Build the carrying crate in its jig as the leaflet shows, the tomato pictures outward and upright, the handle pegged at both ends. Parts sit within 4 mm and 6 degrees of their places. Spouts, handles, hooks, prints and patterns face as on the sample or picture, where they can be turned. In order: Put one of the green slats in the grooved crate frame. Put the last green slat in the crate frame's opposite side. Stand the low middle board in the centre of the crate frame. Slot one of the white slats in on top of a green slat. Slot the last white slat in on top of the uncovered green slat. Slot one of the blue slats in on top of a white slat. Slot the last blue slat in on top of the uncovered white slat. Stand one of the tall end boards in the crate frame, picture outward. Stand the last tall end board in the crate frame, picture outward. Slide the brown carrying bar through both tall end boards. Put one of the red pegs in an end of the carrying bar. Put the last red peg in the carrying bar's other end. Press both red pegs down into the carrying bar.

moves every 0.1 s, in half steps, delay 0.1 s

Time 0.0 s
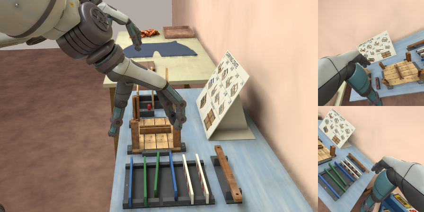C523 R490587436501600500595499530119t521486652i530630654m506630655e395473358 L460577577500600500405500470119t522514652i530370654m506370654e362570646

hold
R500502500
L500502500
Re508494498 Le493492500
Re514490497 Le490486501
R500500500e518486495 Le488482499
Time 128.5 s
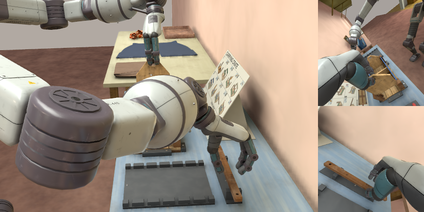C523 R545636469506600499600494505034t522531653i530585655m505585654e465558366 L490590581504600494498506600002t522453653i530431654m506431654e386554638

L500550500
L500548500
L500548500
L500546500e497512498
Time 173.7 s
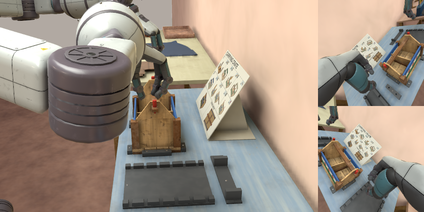C523 R489592501499600499589501546024t521536653i530580655m506581654e473545373 L483591606499600501408499538024t521464653i530420654m505419655e353546650

hold
hold
hold
L500500500
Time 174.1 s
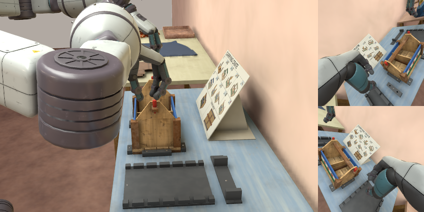C523 R489592498500600499589500546024t521536653i530580655m506581654e471545370 L482591609500600500408500538024t521464653i530420654m505419655e350546650

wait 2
Rt500497500i500504500m500503500 Lt500503500i500496500m500497500
Rt500493500i500507500m500506500 Lt500507500i500493500m500493500
Rt500490500i500510500m500509500 Lt500510500i500490500m500490500
Rt500488500i500511500m500511500 Lt500511500i500489500m500489500
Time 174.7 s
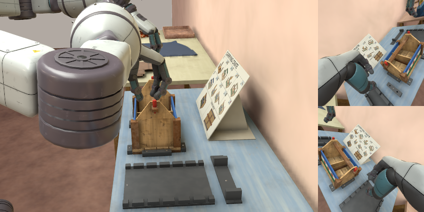C523 R489592498500600499589500546029t521533653i530583655m506583654e471545370 L482591609500600500408500538030t521467653i530417654m505417655e350546650

Rt500488500i500511500m500512500 Lt500511500i500489500m500489500
R500500500t500488500i500511500m500512500 Lt500512500i500489500m500489500
Rt500490500i500510500m500510500 Lt500511500i500490500m500490500
hold
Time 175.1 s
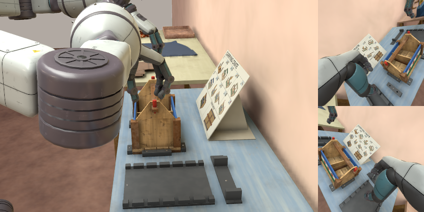C523 R489592498500600499589500546061t521518654i530598655m506599654e471545370 L482591609500600500408500538060t521482654i530402654m505401655e350546650

hold
hold
hold
hold
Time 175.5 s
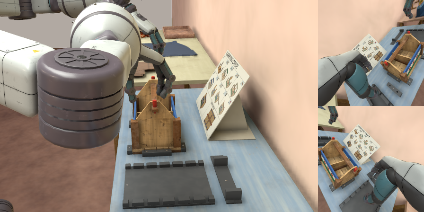C523 R489592498500600499589500546069t521513654i530603655m506603654e471545370 L482591609500600500408500538070t521487653i530397654m505397655e350546650

hold
hold
hold
hold
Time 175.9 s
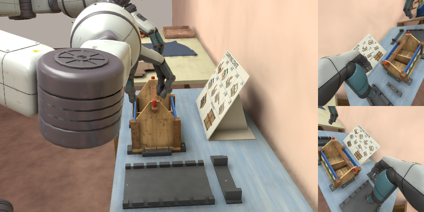C523 R489592498500600499589500546069t521513654i530603655m506603654e471545370 L482591609500600500408500538070t521487653i530397654m505397655e350546650

hold
hold
hold
hold
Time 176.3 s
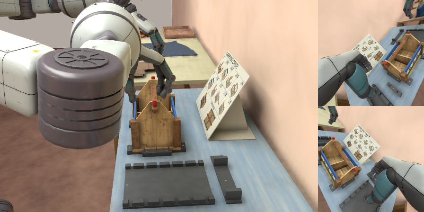C523 R489592498500600499589500546069t521513654i530603655m506603654e471545370 L482591609500600500408500538070t521487653i530397654m505397655e350546650

done
